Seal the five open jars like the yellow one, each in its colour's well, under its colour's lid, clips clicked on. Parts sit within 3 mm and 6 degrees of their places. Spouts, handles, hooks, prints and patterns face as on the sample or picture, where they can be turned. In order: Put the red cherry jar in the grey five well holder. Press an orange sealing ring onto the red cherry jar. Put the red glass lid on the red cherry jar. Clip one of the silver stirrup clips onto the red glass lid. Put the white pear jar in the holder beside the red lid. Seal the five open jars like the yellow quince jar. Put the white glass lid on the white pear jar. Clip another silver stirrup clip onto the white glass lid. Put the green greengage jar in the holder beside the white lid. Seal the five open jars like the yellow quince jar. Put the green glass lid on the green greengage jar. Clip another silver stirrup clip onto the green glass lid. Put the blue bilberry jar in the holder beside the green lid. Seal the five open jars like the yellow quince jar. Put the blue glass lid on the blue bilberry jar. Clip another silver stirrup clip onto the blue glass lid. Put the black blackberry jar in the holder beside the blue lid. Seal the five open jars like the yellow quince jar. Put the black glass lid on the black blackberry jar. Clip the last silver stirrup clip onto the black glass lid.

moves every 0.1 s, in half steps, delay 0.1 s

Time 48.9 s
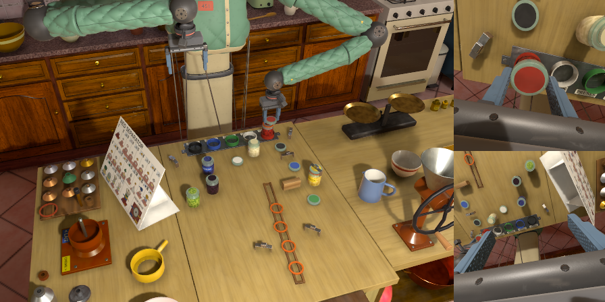C541 R466685567500600500402500478110e343648589 L551798648500600500404500472053e664708692

L491512530
L486522536
L489532529
L493530515
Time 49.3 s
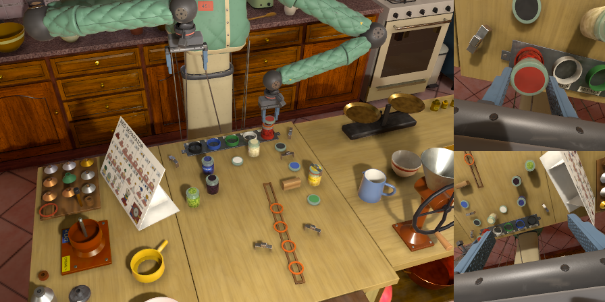C541 R466684568500600500402500478110e343648589 L550802654500600500404500472053e663712693

L497516505
L499504502
hold
L499498502500500500514
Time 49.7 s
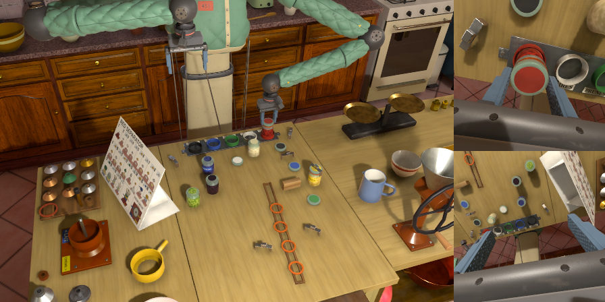C541 R466685568500600500402500478110e343648589 L549805654500600500404500472053e662713693

hold
hold
hold
hold
